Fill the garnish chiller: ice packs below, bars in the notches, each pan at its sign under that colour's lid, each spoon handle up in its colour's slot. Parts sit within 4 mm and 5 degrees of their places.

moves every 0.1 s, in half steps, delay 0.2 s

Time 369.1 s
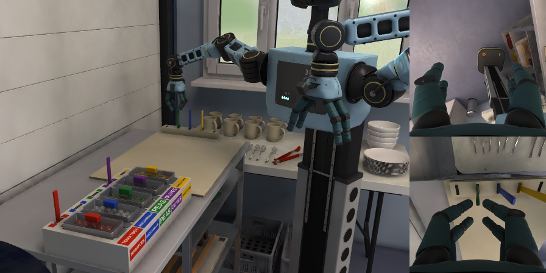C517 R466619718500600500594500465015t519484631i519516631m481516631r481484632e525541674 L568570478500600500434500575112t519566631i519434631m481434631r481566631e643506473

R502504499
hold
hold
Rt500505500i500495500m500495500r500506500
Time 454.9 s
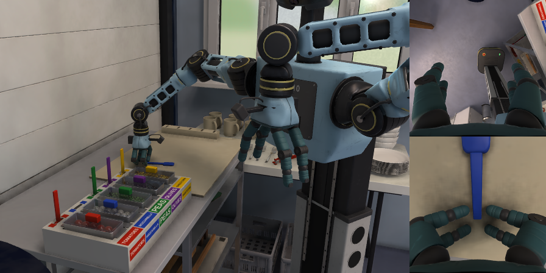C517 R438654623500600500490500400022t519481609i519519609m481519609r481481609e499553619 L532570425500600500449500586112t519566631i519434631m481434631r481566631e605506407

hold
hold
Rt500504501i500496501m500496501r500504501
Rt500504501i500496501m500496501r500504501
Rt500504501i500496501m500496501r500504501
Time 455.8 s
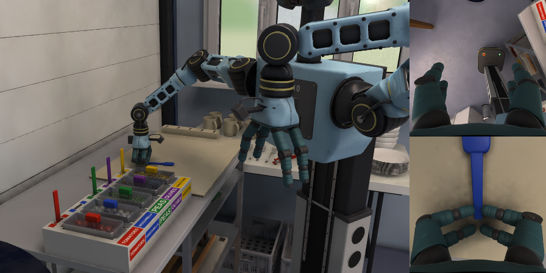C517 R438654623500600500491500400008t519488609i519513609m481510609r481490609e499553618 L532571425500600500449500586112t519566631i519434631m481434631r481566631e605506407

Rt500502499i500497499m500499499r500501499
Rt500503499i500495498m500498498r500502498
R503500501
R503496501
R503494501t500502499
R503492501
hold
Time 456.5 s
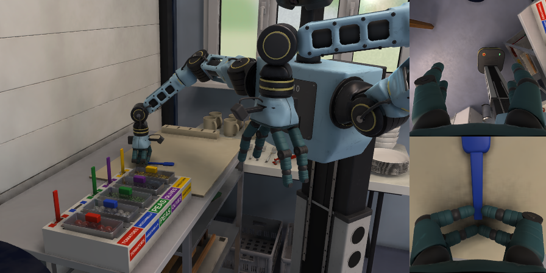C517 R438655623500600500491500400008t519488608i519512608m481507608r481493608e499553618 L531571425500600500449500586112t519566631i519434631m481434631r481566631e605506407

Rt500502499m500497498r500503498
hold
hold
R499496496i500498499
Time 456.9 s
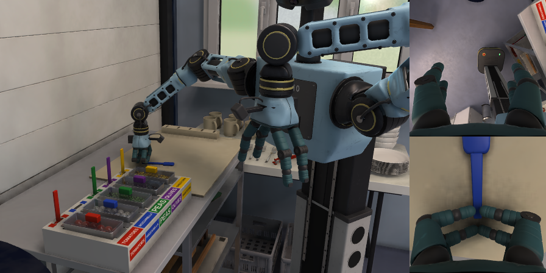C517 R438654623500600500491500400004t519490607i519510607m481507608r481493608e499553619 L531570425500600500449500586112t519566631i519434631m481434631r481566631e605507407

R497496492500496500500
R494496487500492500500
R490498485500488500500
R485498481500484500500
R482498476500480500500
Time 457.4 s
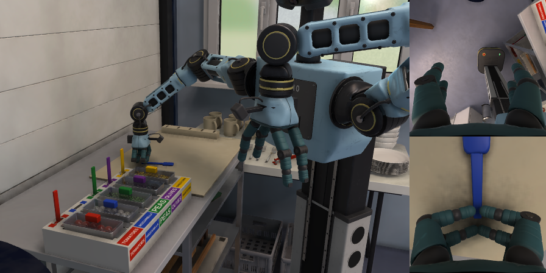C517 R437653622500600500492500400004t519490608i519510607m481506608r481494608e499553619 L531570425500600500449500586112t519566631i519434631m481434631r481566631e605507407

R476498470501474502500
R471498466501470502500
R467498460501466502500
R464498456500462500500
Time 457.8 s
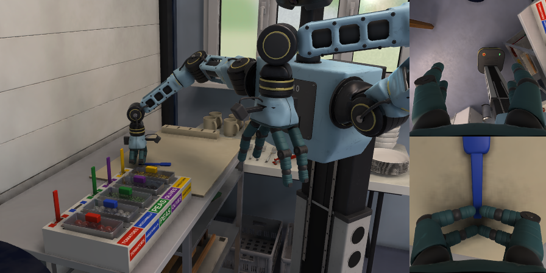C517 R434653619500600500502500400004t519490608i519510607m481506608r481494608e497554617 L531570425500600500449500586112t519566631i519434631m481434631r481566631e605507407

R461498451500458500500
R459498448500454500500
R458498444500452500500
R459498441500450500500
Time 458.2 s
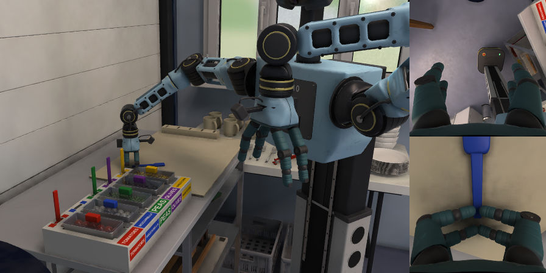C517 R428653612500600500522500403004t519490608i519510607m481506608r481494608e493556614 L531570425500600500449500586112t519566631i519434631m481434631r481566631e606507407

R458498436499448503500t500502500
R460498435499448503500
R462498434499448503500
R466498436500448500500
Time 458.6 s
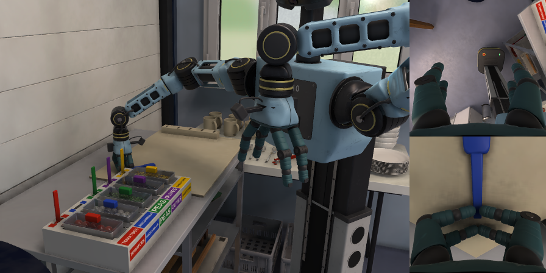C517 R421653603500600500548500412004t519490608i519510607m481506608r481494608e487559610 L531570425500600500449500586112t519566631i519434631m481434631r481566631e606507407

R468498437500450500500i500497499
R471498440500452500500t500502499
R474498443500454500500
R478498445501456502500e470506465
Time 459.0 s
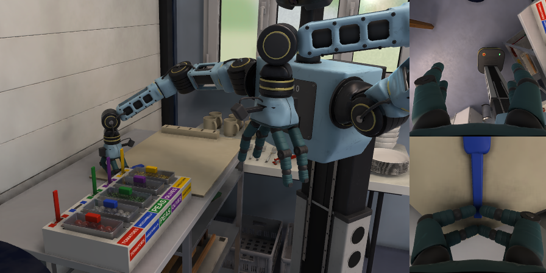C517 R415653593500600500571500429004t519490608i519510608m481506608r481494608e482562605 L531570425500600500449500586112t519566631i519434631m481434631r481566631e606507407

R482498450501462502500
R484498453501466502500
R486498461500470500500
R488498467500474500500
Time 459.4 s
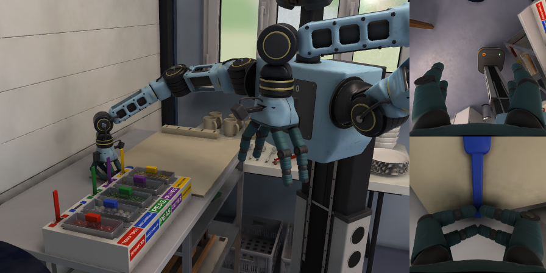C517 R411653584500600500586500449003t519490608i519510608m481506608r481494608e478563599 L531570425500600500449500586112t519566631i519434631m481434631r481566631e606507407

R492498474498480501500
R494498480498484501500
R497498485500488500500
R498498489500492500500
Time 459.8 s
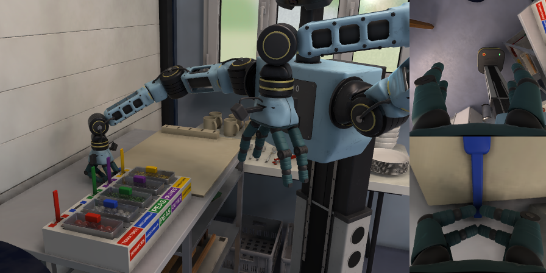C517 R409653579500600500593500462003t519490608i519510608m481506608r481494608e476564596 L531570425500600500449500586112t519566631i519434631m481434631r481566631e606507407

hold
hold
hold
hold
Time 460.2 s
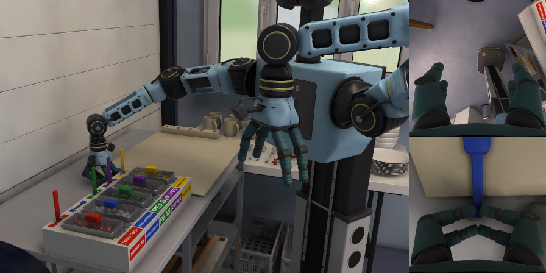C517 R408653577500600500594500467003t519490608i519510608m481506608r481494608e475564594 L531570425500600500449500586112t519566631i519434631m481434631r481566631e606507407

hold
R502500499
R502502499m500497499r500503499
Rt500501500i500499500m500499500r500501500
Rt500499500i500501500m500501500r500499500
Rt500496500i500503500m500503500r500497500
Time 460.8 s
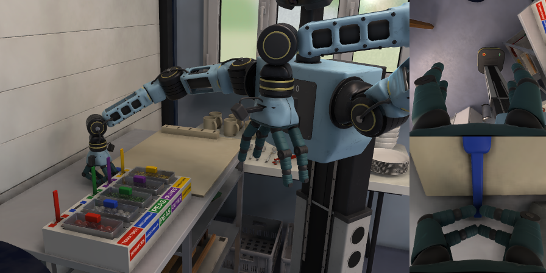C517 R408654577500600500594500467003t519490608i519510608m481506608r481494608e475564594 L531570425500600500449500586112t519566631i519434631m481434631r481566631e606507407

Rt500494500i500506500m500505500r500495500
R504498499t500493500i500508500m500510500r500490500
hold
Ri500503500
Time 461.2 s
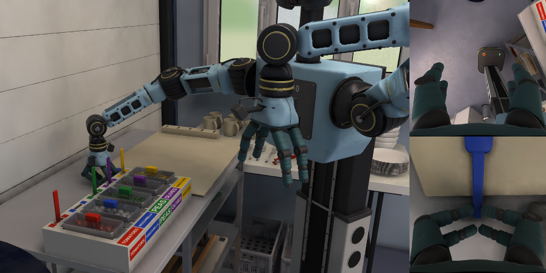C517 R408654577500600500594500467011t519486609i519514608m481510609r481490609e475565594 L531570425500600500449500586112t519566631i519434631m481434631r481566631e606507407

hold
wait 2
R503500501t500500501i500500501
R503504501
R502508499
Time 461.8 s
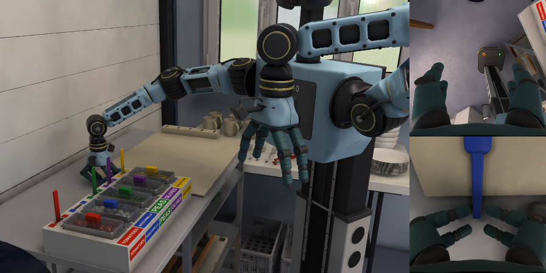C517 R408654577500600500594500467019t519482609i519518608m481517609r481483609e475565594 L531570425500600500449500586112t519566631i519434631m481434631r481566631e606507407

R502508499
R502506499
R502504499
hold
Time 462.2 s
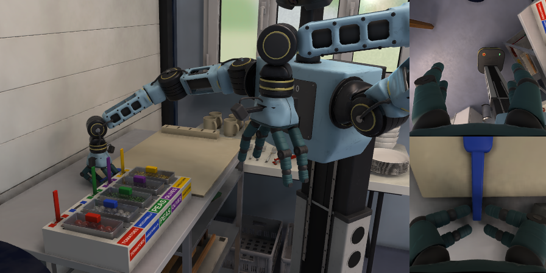C517 R408655577500600500594500467019t519482609i519518609m481517609r481483609e474565594 L531570425500600500449500586112t519566631i519434631m481434631r481566631e606507407

hold
hold
Rt500505500i500495500m500495501r500505501
hold
Rt500505499i500495499m500495500r500505500
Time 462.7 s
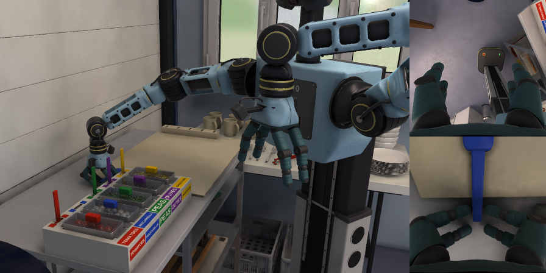C517 R408656577500600500594500467019t519482609i519518609m481517609r481483609e474566593 L531570425500600500449500586112t519566631i519434631m481434631r481566631e606507407

R503498501t500505500i500495500m500495500r500505500
Rt500501500i500500499m500495500r500505500
Rm500495500r500505500
Rt500499499i500500499m500495500r500505500
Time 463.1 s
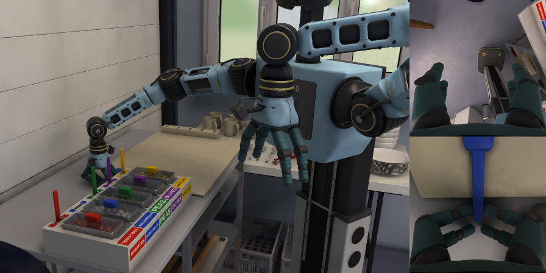C517 R408656577500600500594500467010t519488610i519514610m481512609r481488609e474566593 L531570425500600500449500586112t519566631i519434631m481434631r481566631e606507407

Rm500495500r500505500
Rt500503498i500497498m500499498r500501498
Rt500504498i500495497m500498497r500502497
hold
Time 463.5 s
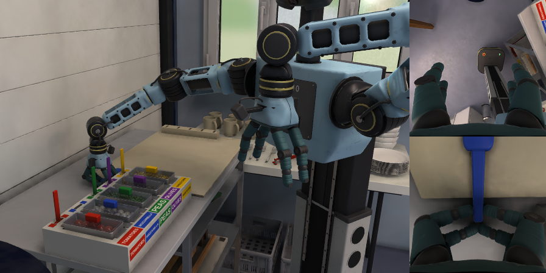C517 R408656577500600500594500467010t519488609i519514609m481507609r481493609e474566593 L531570425500600500449500586112t519566631i519434631m481434631r481566631e606507407

R503496501
R503492501
R503486501t500503499
R503482501
R503476501
R504472502
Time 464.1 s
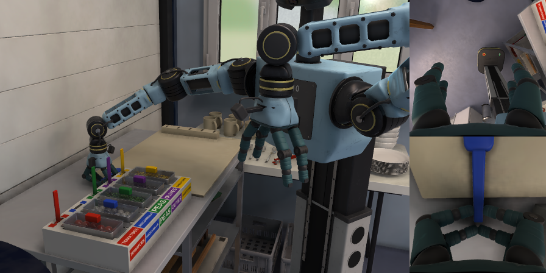C517 R408655577500600500594500467009t519488609i519514609m481507608r481493608e474565594 L531570425500600500449500586112t519566631i519434631m481434631r481566631e606507407

R504470502
R505470504
R505470504
R504472507
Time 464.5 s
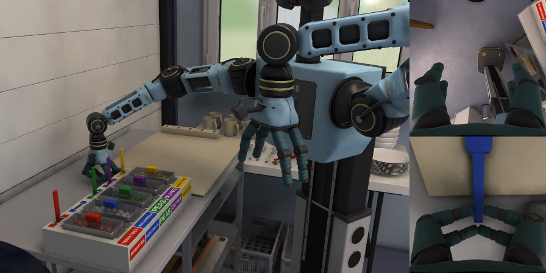C517 R408651577500600500594500467009t519489609i519514609m481507608r481493608e475563595 L531570425500600500449500586112t519566631i519434631m481434631r481566631e606507407

R506478506
R504486502
hold
hold
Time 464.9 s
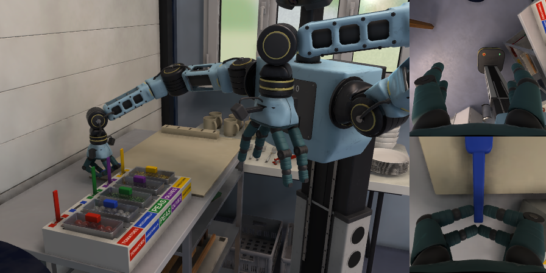C517 R408647578500600500594500467009t519489609i519514609m481507608r481493608e476562598 L531570425500600500449500586112t519566631i519434631m481434631r481566631e606507407

R503496501
hold
hold
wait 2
R503496501
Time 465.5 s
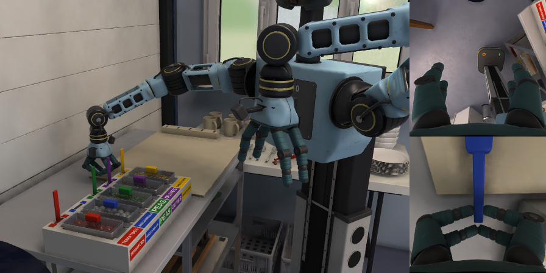C517 R408646578500600500594500467009t519489609i519514609m481507608r481493608e477561598 L531570425500600500449500586112t519566631i519434631m481434631r481566631e606507407

R503494501502500499500t500502499i500497499
R502492503m500499500r500501500
R502490503
R502488503t500501499m500500501r500500501
R505488504
R505488504m500500499r500500499
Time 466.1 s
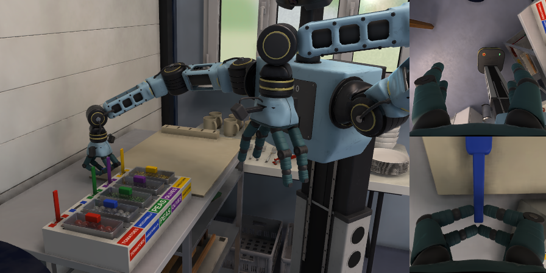C517 R408646579501600500594500467009t519489609i519514609m481507608r481493608e477561598 L531570425500600500449500586112t519566631i519434631m481434631r481566631e606507407

Ri500498499m500500499r500500499
hold
R503496501
hold
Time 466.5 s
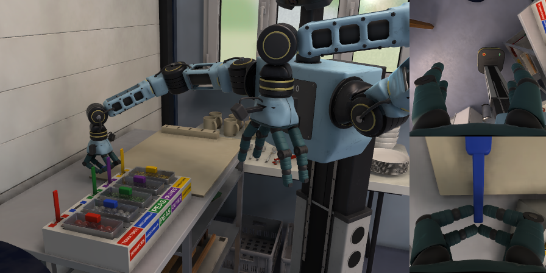C517 R409644579500600500594500467010t519488609i519514609m481507608r481493608e477561599 L531570425500600500449500586112t519566631i519434631m481434631r481566631e606507407

hold
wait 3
R504496499
R504494499499500503500
R504490502
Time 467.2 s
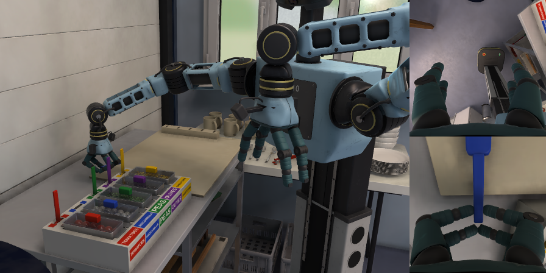C517 R409644579501600500594500467010t519488609i519514609m481507608r481493608e477561599 L531570425500600500449500586112t519566631i519434631m481434631r481566631e606507407

R505486504t500501500
R504484507
R504484507
R503488505
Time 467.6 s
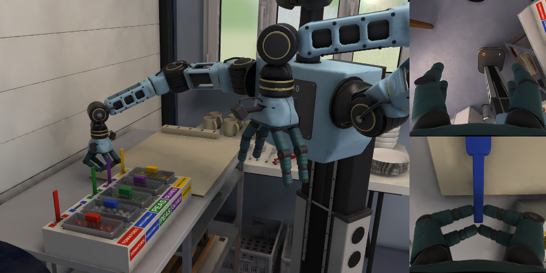C517 R409643580499600500594501467010t519488610i519514609m481507608r481493608e478560600 L531570425500600500449500586112t519566631i519434631m481434631r481566631e606507407

R505490504m500501500r500499500
hold
hold
hold
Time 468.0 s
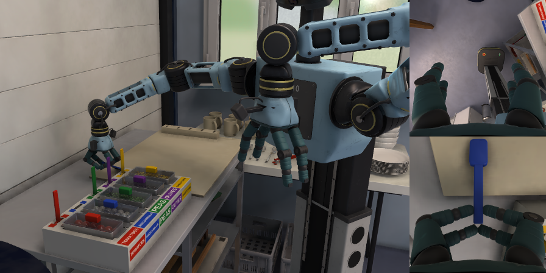C517 R409641581499600500594501467010t519488610i519514609m481508608r481492608e479559601 L531570425500600500449500586112t519566631i519434631m481434631r481566631e606507407

R502498499
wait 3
R504496502
R503492505499500498500
R505488508
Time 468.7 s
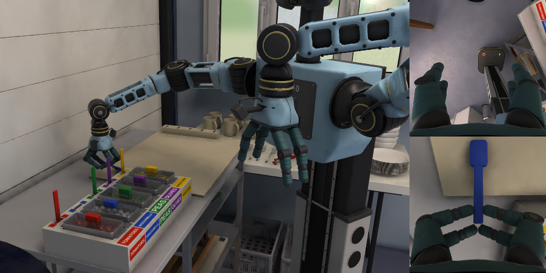C517 R409641581499600500594501467010t519488610i519514609m481508608r481492608e479559601 L531570425500600500449500586112t519566631i519434631m481434631r481566631e606507407

R507482510
R507478514
R509476518
R511474524
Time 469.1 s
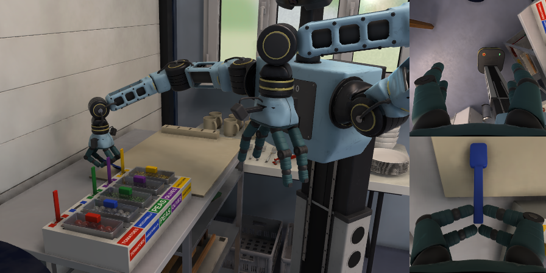C517 R410639582500600500594500467010t519488610i519514609m481508608r481492608e479559602 L531570425500600500449500586112t519566631i519434631m481434631r481566631e606507407

R513472527
R514472529
R514474532
R512476530
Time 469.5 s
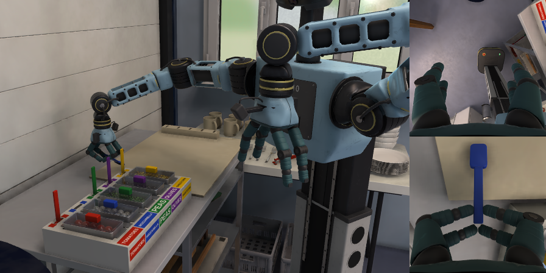C517 R411635586500600500594500467010t519488610i519514609m481508608r481492608e481557605 L531570425500600500449500586112t519566631i519434631m481434631r481566631e606507407

R512480530
R512484526
R510488520
R508492512
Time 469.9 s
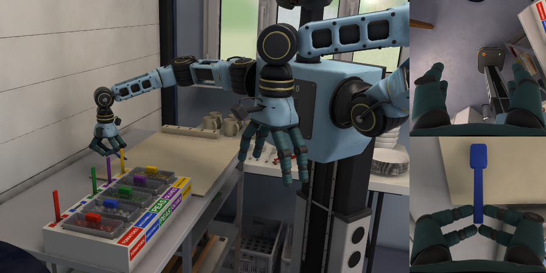C517 R413632591500600500594500467010t519488610i519514609m481508608r481492608e484556608 L531570425500600500449500586112t519566631i519434631m481434631r481566631e606507407

hold
hold
hold
hold
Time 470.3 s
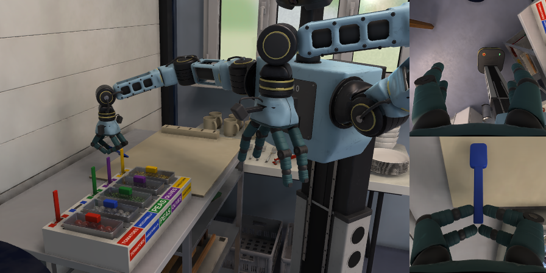C517 R413631593500600499594500467010t519488610i519514609m481508608r481492608e486556609 L531570425500600500449500586112t519566631i519434631m481434631r481566631e606507407

R501498494t500502499m500499500r500501500
R498498487503500501500
R494498473
R491498461
R487500444
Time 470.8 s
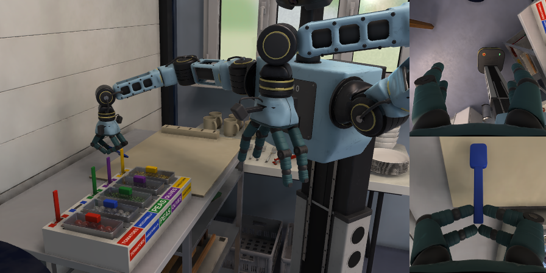C517 R413631592500600500594500467010t519488610i519514609m481508608r481492608e485556609 L531570425500600500449500586112t519566631i519434631m481434631r481566631e606507407

R483504430
R479508416
R475512407
R473514403
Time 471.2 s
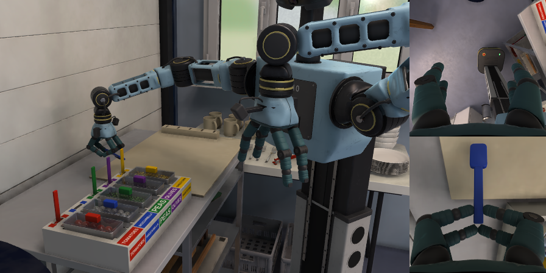C517 R411631585500600501594500467010t519488610i519514609m481508608r481492608e482557605 L531570425500600500449500586112t519566631i519434631m481434631r481566631e606507407

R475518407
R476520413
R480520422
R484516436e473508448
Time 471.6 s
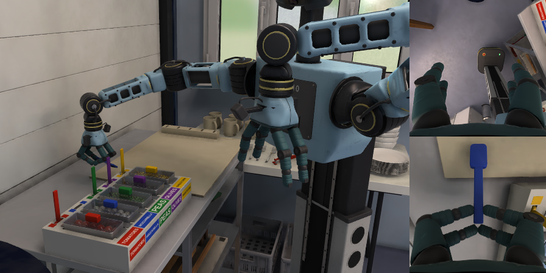C517 R406634570501600501594500467010t519488610i519514609m481508608r481492608e475559597 L531570425500600500449500586112t519566631i519434631m481434631r481566631e606506407

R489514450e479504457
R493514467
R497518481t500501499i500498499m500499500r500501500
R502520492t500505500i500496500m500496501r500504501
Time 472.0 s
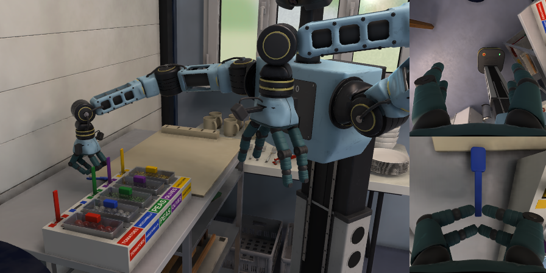C517 R403637559501600501594500467008t519489609i519513609m481508608r481492608e471561588 L531571425500600500449500586112t519566631i519434631m481434631r481566631e606507407

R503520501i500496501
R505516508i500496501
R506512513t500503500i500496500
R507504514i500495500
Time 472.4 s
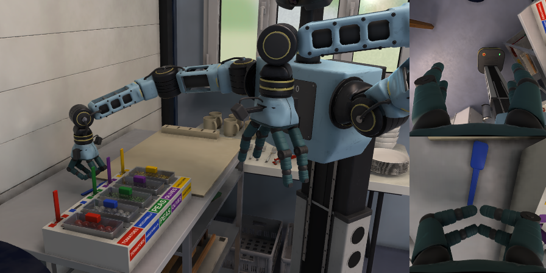C517 R403640557500600501594500467001t519493609i519510609m481506610r481494610e470562586 L531570425500600500449500586112t519566631i519434631m481434631r481566631e606507407

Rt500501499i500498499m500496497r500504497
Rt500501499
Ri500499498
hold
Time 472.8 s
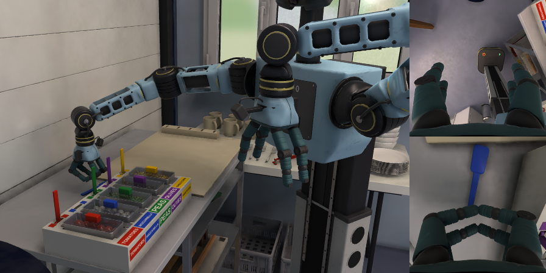C517 R403642559500600501594500467000t519495610i519507610m481506611r481494611e470562587 L531570425500600500449500586112t519566631i519434631m481434631r481566631e606507407

R503500501500502500500t500500499i500500499m500499498r500501498
R502504503500504500500t500494500i500505500m500506499r500494499
R504510509500508500500t500488500i500510500m500512499r500488499
R504518517500514500500t500488500i500510500m500513499r500487499
R503526522500520500500
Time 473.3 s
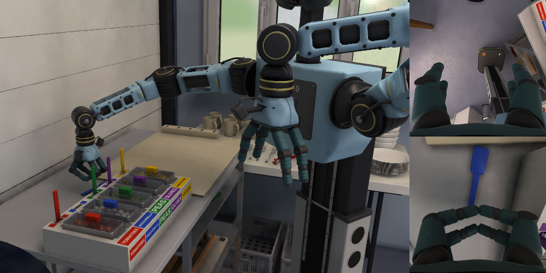C517 R403642559500600501594500466000t519493609i519509609m481507610r481493610e470562587 L531570425500600500449500586112t519566631i519434631m481434631r481566631e606507407

R503532527500524500500t500496500i500504500
R503534529498524501500m500501500r500499500
R501532528498524501500
R504530524498520501500
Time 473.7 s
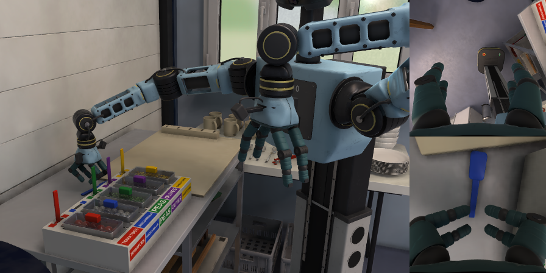C517 R403646562501600501591500458020t519482609i519518609m481519609r481481609e470564587 L531570425500600500449500586112t519566631i519434631m481434631r481566631e606507407

R503530515501514502500
R504528509
R502526503
R503524501500502500500
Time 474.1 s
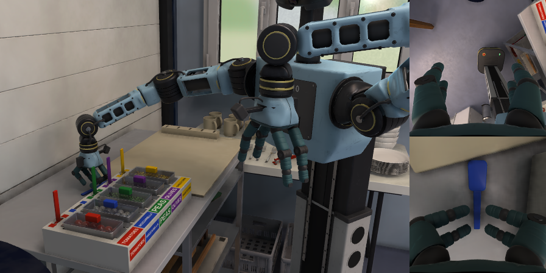C517 R403651566500600500585500448021t519481609i519519609m481519609r481481609e471566587 L531570425500600500449500586112t519566631i519434631m481434631r481566631e606507407

R502520499
R503514501
R503510501
R503506501
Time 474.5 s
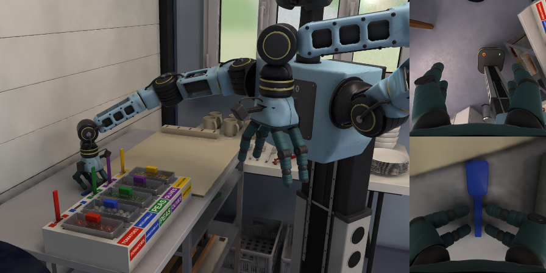C517 R403656566500600500584500446021t519481609i519519609m481519609r481481609e471568585 L531570425500600500449500586112t519566631i519434631m481434631r481566631e606507407

hold
hold
hold
Rt500505500i500495500m500495500r500505500
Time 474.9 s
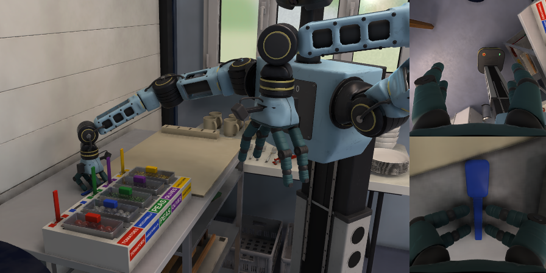C517 R403657566500600500584500446021t519481609i519519609m481519609r481481609e470569584 L532570425500600500449500586112t519566631i519434631m481434631r481566631e606507407

hold
Rt500505500
Rt500505500i500495500m500495500r500505500
Rt500505500i500495500m500495500r500504500
Rt500501500i500500501r500504500
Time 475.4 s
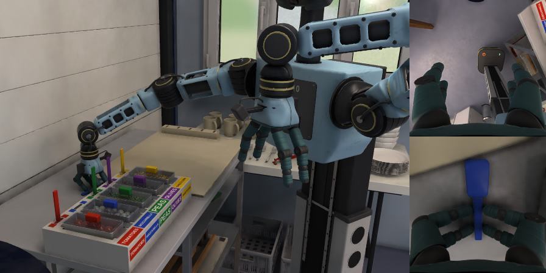C517 R403657566500600500584500446012t519486609i519515609m481515609r481485609e470569584 L531571425500600500449500586112t519566631i519434631m481434631r481566631e606507407

Ri500499499m500499499r500501499
Rt500502498i500496497m500497497r500503497
Ri500496497
hold
hold
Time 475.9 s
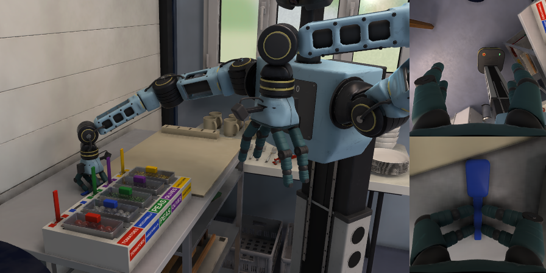C517 R403657566500600500584500446009t519488609i519513609m481512609r481487609e470569584 L532570425500600500449500586112t519566631i519434631m481434631r481566631e606507407

R503498501
R504494502m500498499
R504488502
R503484501
R503480501i500498500m500497499r500502500
R503478501t500502500i500498500m500497499r500502500
